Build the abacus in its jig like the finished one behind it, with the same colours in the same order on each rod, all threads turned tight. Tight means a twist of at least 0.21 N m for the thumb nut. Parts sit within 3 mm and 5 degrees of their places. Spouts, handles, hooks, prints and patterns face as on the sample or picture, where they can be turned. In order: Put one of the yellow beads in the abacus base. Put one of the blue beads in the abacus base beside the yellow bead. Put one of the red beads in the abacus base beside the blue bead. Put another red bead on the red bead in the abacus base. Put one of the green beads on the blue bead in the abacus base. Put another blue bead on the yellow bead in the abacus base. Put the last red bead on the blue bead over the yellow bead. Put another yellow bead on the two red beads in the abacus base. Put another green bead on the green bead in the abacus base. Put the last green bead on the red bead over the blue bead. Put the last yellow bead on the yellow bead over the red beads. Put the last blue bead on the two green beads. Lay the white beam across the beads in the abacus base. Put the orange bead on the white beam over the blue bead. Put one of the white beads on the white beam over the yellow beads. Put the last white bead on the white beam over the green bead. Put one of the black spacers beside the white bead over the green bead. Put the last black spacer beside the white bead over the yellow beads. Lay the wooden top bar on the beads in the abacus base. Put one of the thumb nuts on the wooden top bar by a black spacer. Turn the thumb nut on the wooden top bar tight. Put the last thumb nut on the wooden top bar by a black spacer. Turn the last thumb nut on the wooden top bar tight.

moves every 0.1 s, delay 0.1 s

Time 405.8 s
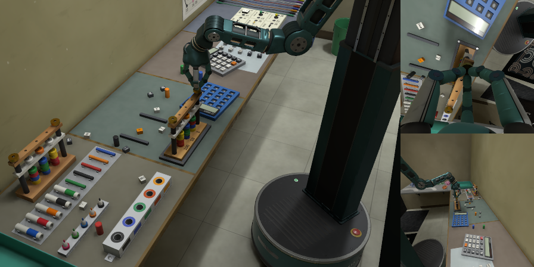C539 R497704567501600500590499457010t500486652i511506652m489506652e578655561

R500505500500490500500t500501500i501500500m499500500
R501507500500509500500t500505498i495497497m505497497
R501505500500530500500t500498501i502501501m498501501
R501504500500546499500t500502499i496498498m504498498
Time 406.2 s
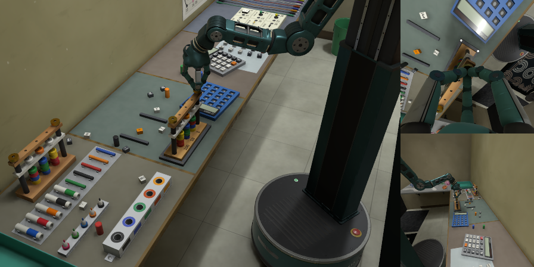C539 R497705567500600499587500451002t500490650i508505650m492505650e578655560

R502504500500554499500t500505498i492496496m508496496
R502504500500557499500t500506497i491495495m509495495
R502504500500558499500t500505498i493496496m507496496
R502504499500558499500t500495503i505503503m495503503
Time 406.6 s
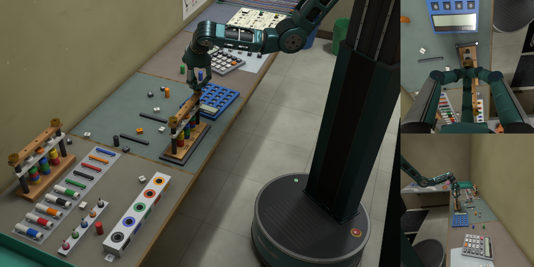C539 R497705568499600499528499404000t500492650i506504649m494504649e568649557

R502503498500558498500t500494504
R502503498500557498500t500494504
R502502499500546498500t500494504
R502500500501531498500
